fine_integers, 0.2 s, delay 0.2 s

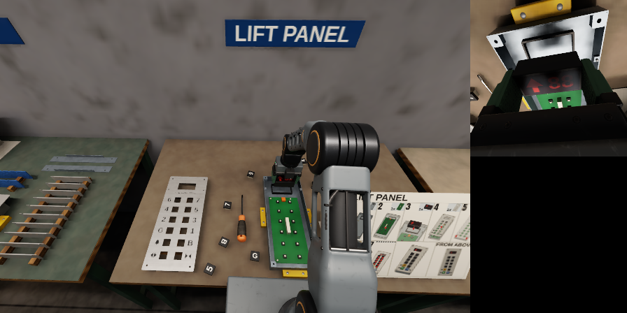R 555 -11 89, 1 1 -100, 0 -100 -1, 79. Base. Camera 21 170 758, 70 3 -72, 4 -100 0
55453,-1057,8924,-31329,-69,-104,7901,0,0,0

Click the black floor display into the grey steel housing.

55692,-1138,7247,-31302,-68,-86,6953,-15,0,0
